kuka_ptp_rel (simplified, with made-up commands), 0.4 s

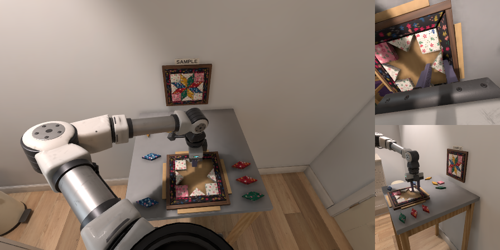R joints -51 94 104 122 93 76 19, 638 -63 37, -1 0 -100, 100 -1 -1, 31. Torso joints 671. Base. Head -4 46. Camera 250 -6 644, 70 -5 -72, -8 -100 0

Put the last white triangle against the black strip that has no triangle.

PTP_REL {A1 0.13, A2 -0.17, A3 0.36, A4 -0.37, A5 0.18, A6 -0.07, A7 0.01}
GRIP(26.7)
